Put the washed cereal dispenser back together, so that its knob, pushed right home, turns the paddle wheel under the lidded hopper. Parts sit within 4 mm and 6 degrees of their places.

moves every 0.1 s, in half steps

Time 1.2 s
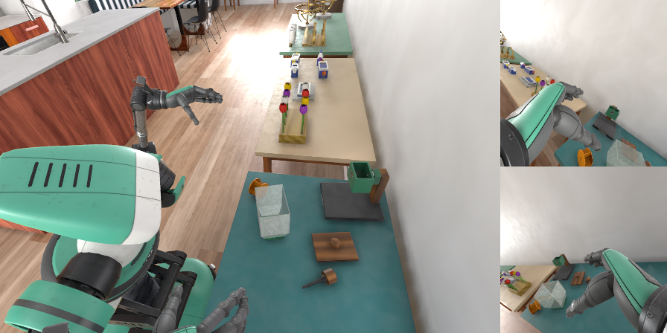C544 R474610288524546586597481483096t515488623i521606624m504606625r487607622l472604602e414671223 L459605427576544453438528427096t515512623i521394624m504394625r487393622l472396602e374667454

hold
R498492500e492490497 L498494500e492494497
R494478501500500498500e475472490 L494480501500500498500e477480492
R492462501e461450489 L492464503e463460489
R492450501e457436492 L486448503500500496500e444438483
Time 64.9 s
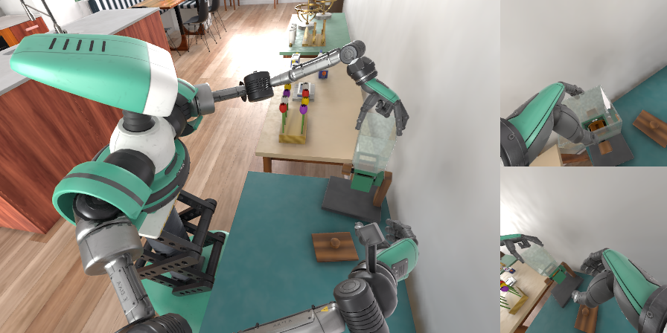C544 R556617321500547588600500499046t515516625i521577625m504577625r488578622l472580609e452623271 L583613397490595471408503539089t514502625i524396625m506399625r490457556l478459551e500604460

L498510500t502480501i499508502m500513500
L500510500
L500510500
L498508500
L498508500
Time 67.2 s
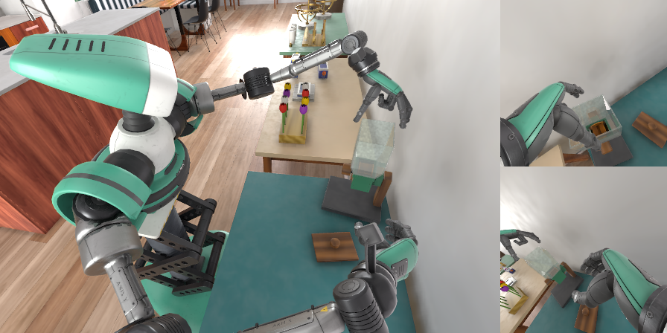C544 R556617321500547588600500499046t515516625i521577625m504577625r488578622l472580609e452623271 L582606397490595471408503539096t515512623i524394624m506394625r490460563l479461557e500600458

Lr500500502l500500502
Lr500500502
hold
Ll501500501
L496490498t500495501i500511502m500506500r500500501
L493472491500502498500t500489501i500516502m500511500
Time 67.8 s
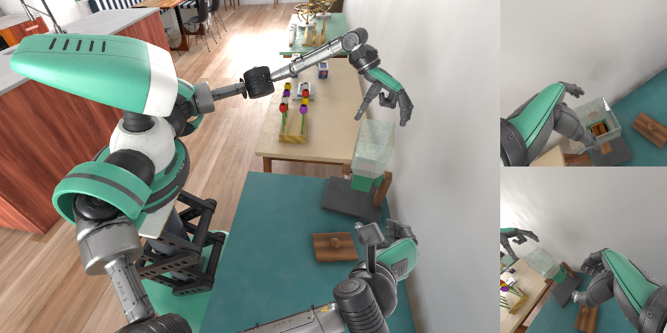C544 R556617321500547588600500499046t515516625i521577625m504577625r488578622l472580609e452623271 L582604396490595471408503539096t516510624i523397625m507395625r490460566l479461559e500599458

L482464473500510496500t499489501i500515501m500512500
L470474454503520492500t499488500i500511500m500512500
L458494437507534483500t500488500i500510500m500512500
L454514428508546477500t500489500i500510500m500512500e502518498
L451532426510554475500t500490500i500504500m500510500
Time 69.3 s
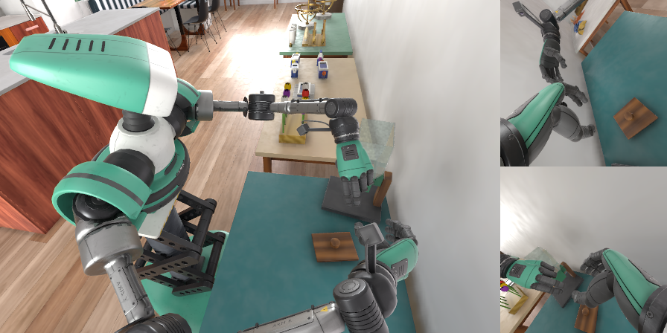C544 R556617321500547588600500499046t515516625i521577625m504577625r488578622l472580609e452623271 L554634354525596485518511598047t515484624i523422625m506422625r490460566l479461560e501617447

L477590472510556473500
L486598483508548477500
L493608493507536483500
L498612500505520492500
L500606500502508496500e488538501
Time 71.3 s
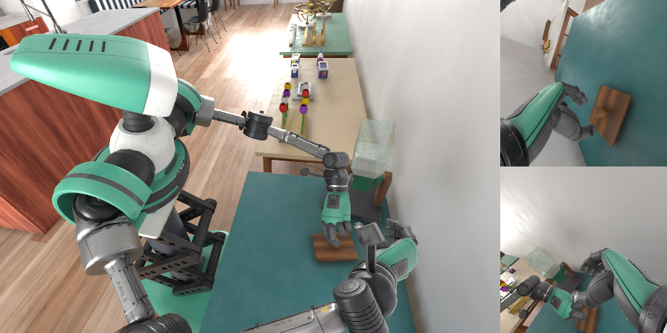C544 R556617321500547588600500499046t515516625i521577625m504577625r488578622l472580609e452623271 L552673350534592481549501587047t515484624i523422625m506422625r490460566l479461560e497634442

L494544495
L496538498
L498534500
L498528500
L498518500
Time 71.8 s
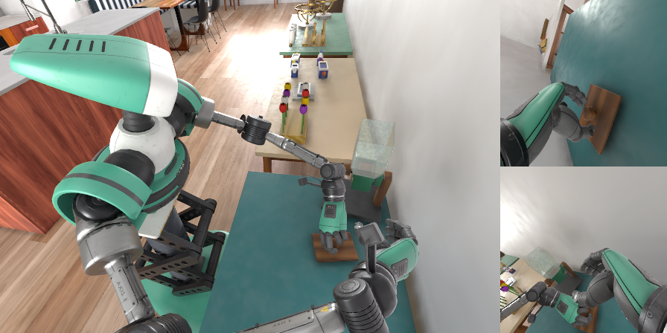C544 R556617321500547588600500499046t515516625i521577625m504577625r488578622l472580609e452623271 L551683350533592481549501587047t515484624i523422625m506422625r490460566l479461560e495638441

hold
hold
hold
Lt500495500i500505500m500505500
hold
Lt500495500i500505500m500505500
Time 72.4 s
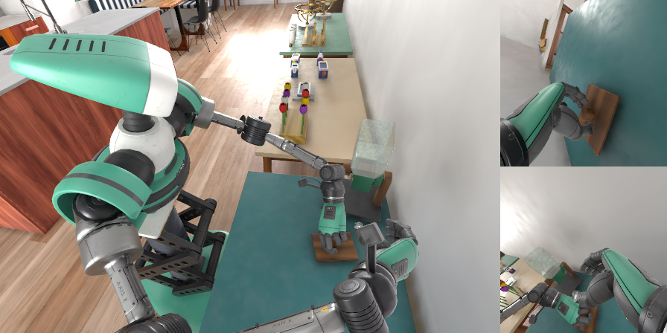C544 R556617321500547588600500499046t515516625i521577625m504577625r488578622l472580609e452623271 L551684349533592481549501587039t515480624i523427625m506426625r490460566l479461560e495638441

Lt500496500i500505500m500505500
Lt500496500i500505500m500505500
Lt500496500i500505500m500505500
Lt500496500i500505500m500505500
Lt500496500i500505500m500505500
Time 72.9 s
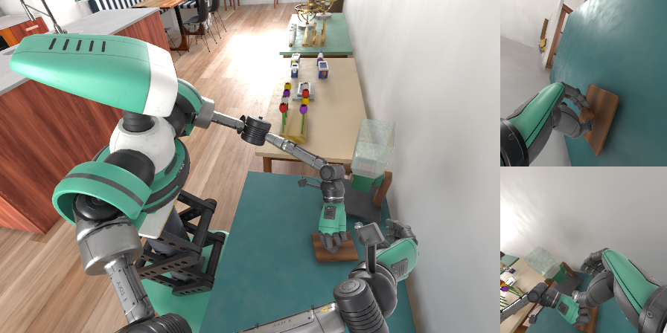C544 R556617321500547588600500499046t515516625i521577625m504577625r488578622l472580609e452623271 L551684349533592481549501587025t515475624i523434626m506434625r490460566l479461560e495638441

Lt500496500i500506500m500505500
Lt499500500i500501500m500501500
Lt500492498i500503498m500503498r500500499l500500499
Lt501484495i499506497m500506497r500500497l500500497
Lt502479494i499509497m499509496
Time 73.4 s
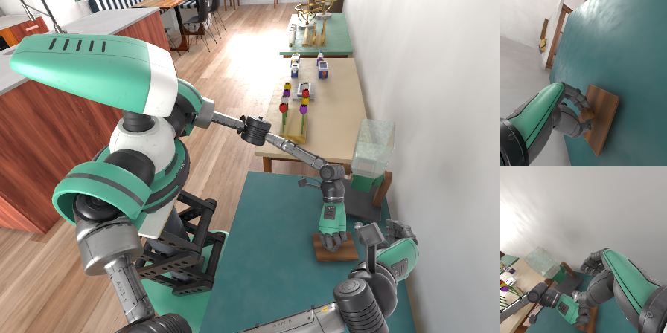C544 R556617321500547588600500499046t515516625i521577625m504577625r488578622l472580609e452623271 L551684349533592481549501587021t515472624i524436625m507436625r490460564l479461558e495638441

Lr500500497l501500497
L500484500i498510498r500500497
L500460500m500510496r500500497l501499498
L500430500i498510497r500500497l500500498
L498406500
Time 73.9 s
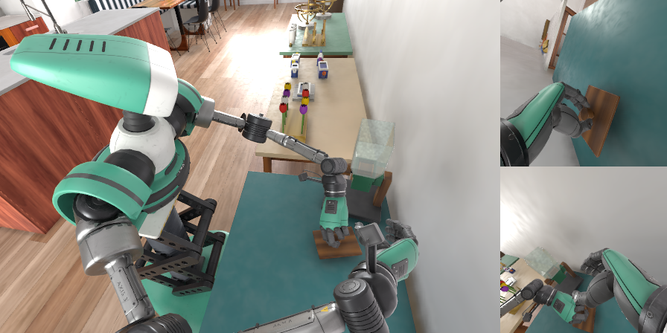C544 R556617321500547588600500499046t515516625i521577625m504577625r488578622l472580609e452623271 L551675349534592481549501587020t515472624i524437625m506436625r490460560l479460554e496636442

L500390500500498500500r500499497l500500498e519454510
L500386500500494500500e519448508
L498386498500486500500
L498386498500476500500r499499498l500499498
L498386500500466500500
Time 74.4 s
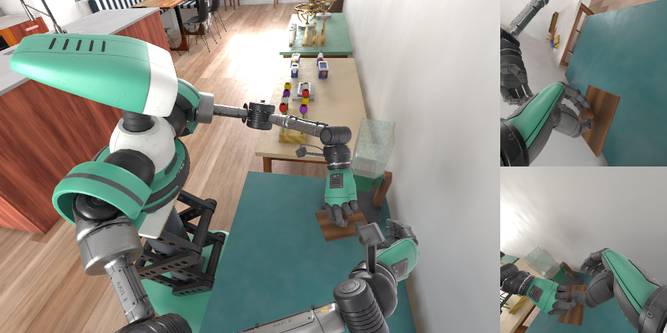C544 R556617321500547588600500499046t515516625i521577625m504577625r488578622l472580609e452623271 L551650349535592484540500592020t515472624i524437625m506436625r490459557l479460552e500624444

L502386502500462500500
L505388506500462500500r500498499l500499499
L509388513500462500500
L514390523500462500500e506436503
L519394530500462500500e504434504
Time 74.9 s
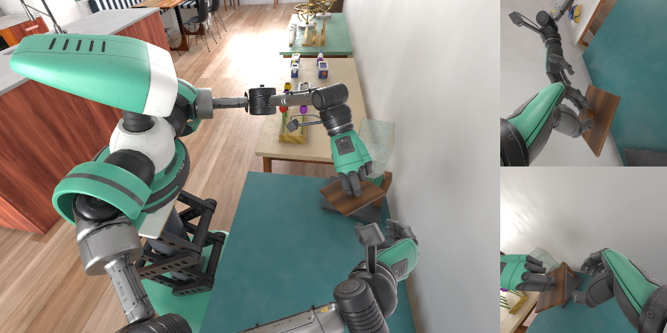C544 R556617321500547588600500499046t515516625i521577625m504577625r488578622l472580609e452623271 L554619353539592498505500600020t515472624i524437625m506436625r490457556l478458550e503610445

L526400540500460500500e501438506
L532406549500460500500
L539414559500462500500
L546424566500462500500
L551438574500462500500
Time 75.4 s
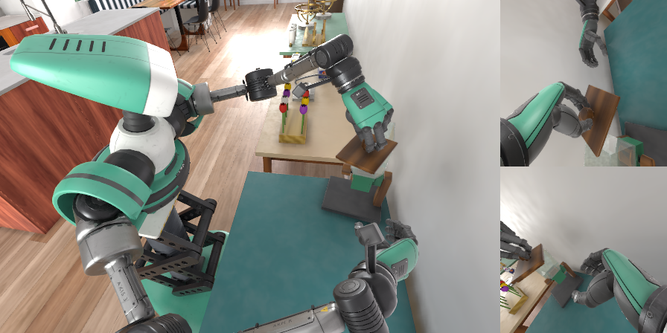C544 R556617321500547588600500499046t515516625i521577625m504577625r488578622l472580609e452623271 L562599366537592510474500597020t515472624i524437625m506436625r490457556l478458550e502596446

L555452582500462498500
L558472587500462498500
L560492589500462500500
L557514583502466500500
L551532574502474500500e496508528
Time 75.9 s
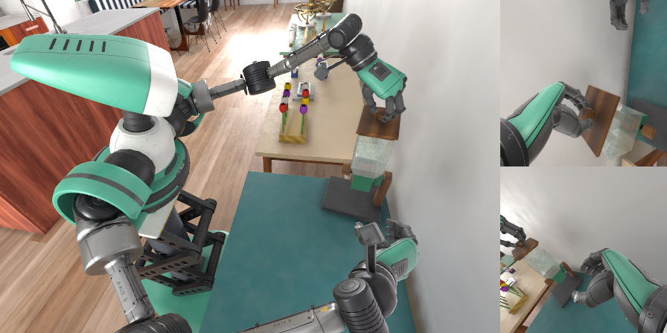C544 R556617321500547588600500499046t515516625i521577625m504577625r488578622l472580609e452623271 L577594387532592521444501583020t515472624i524437625m506436625r490457556l478458550e501592450

L537540555500484500500e497514530
L523538534
L509526515
hold
hold
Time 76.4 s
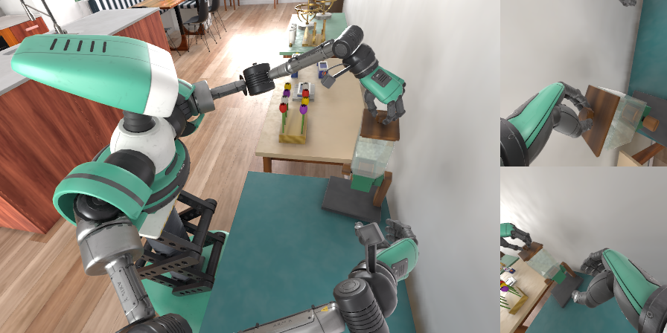C544 R556617321500547588600500499046t515516625i521577625m504577625r488578622l472580609e452624271 L582602396531592523439501579020t515472624i524437625m506436625r490457556l478458550e501596455

L498498500
hold
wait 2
L498498498500502500500
L498500498496506502500
L500504500494506505500
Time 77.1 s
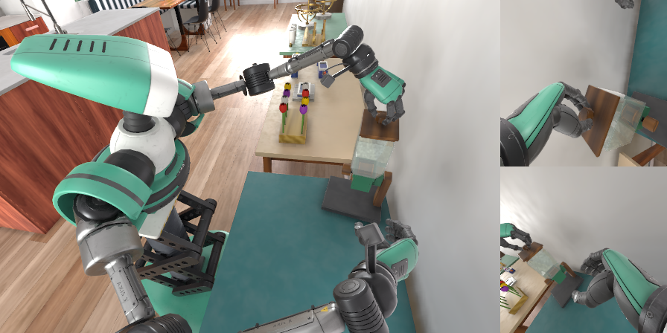C544 R556617321500547588600500499046t515516625i521577625m504577625r488578622l472580609e452624271 L582602395531593522440501580020t515472624i524437625m506436625r490457556l478458550e501596456

L500508502
L500510500
L498510498
L498510500
L498510500
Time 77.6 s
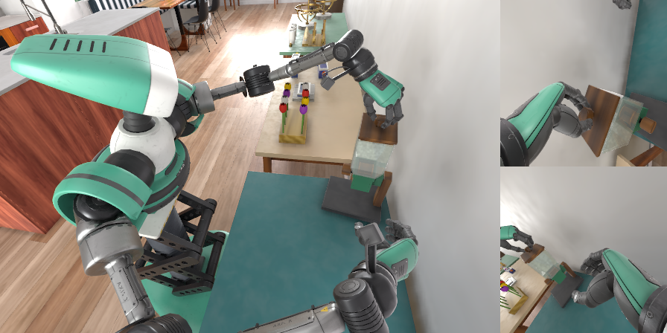C544 R556617321500547588600500499046t515516625i521577625m504577625r488578622l472580609e452624271 L582605396529593520441501581020t515472624i524437625m506436625r490457556l478458550e501598456

L500510502
L500510500
L500510500
L498510500
L498508500
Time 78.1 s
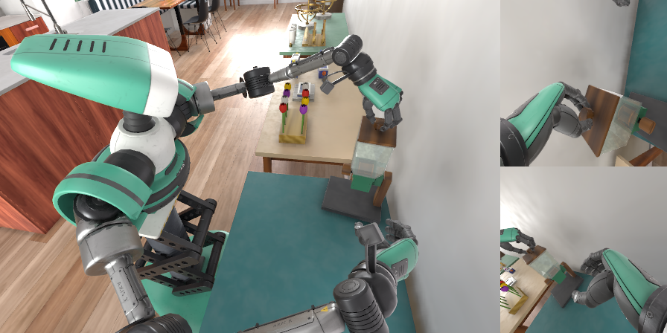C544 R556617321500547588600500499046t515516625i521577625m504577625r488578622l472580609e452624271 L582607396530593520441502581020t515472624i524437625m506436625r490457556l478458550e501599457

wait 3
Lt502486496i499507498m500507498
L500502502t501495499i500502499m500502499
Lt500501500i500499500m500499500
L500500500t500501500i500499500m500499500
L496482500t500502500i500498500m500498500
L490460503t500502500i500498500m500498500
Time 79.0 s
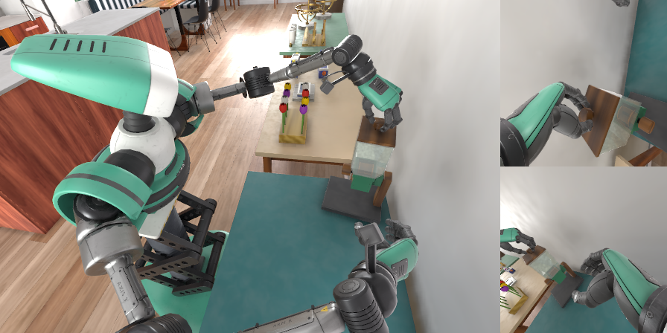C544 R556617321500547588600500499046t515516625i521577625m504577625r488578622l472580609e452624271 L582607396529594520441501581025t514474624i524435625m506434625r490457556l478458550e501599457

L476438506t500505500i500493500m500495500r500501501l500501501
L463430511t500510500i500488500m500489500r500501502l501503503
L453430514t501509500i500488500m500489500r500502506l500501504
L453440514r500501504l501501503
L463456509r500501507l501500505
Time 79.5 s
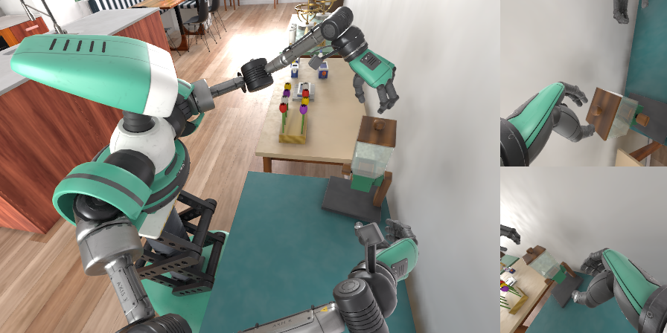C544 R556617321500547588600500499046t515516625i521577625m504577625r488578622l472580609e452624271 L573591398530593520441502581048t515484624i524421625m506421625r490459560l478460554e499593459

L476470506r500501505
L488484503t500501500r500501503l500500504
L496492500r500500502
Lr500500501
hold
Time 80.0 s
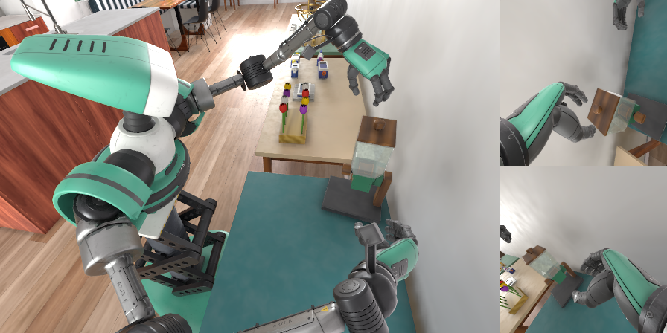C544 R556617321500547588600500499046t515516625i521577625m504577625r488578622l472580609e452624271 L570587399530593520441501581050t515486624i524421625m506421625r490460566l478461559e499591460

hold
hold
hold
hold
L500502500
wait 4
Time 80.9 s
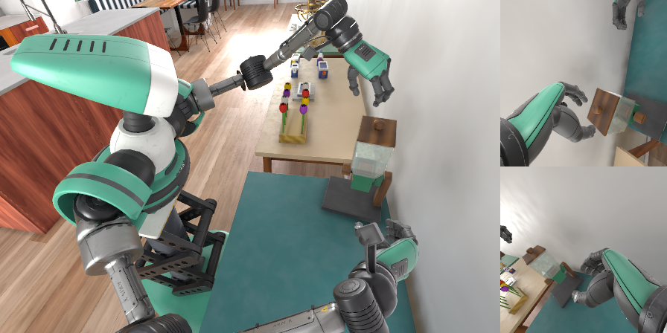C544 R556617321500547588600500499046t515516625i521577625m504577625r488578622l472580609e452624271 L570587399529593520441501581050t515486624i524421625m506421625r490460566l478461560e499591460

hold
hold
hold
hold
L498498500
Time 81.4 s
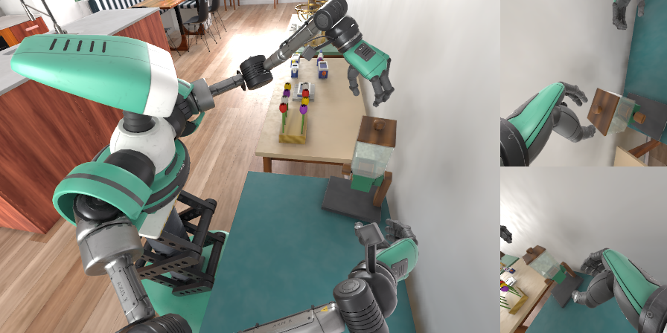C544 R556617321500547588600500499046t515516625i521577625m504577625r488578622l472580609e452624271 L570587399529593520441501581050t515486624i524421625m506421625r490460566l478461560e499591460

done
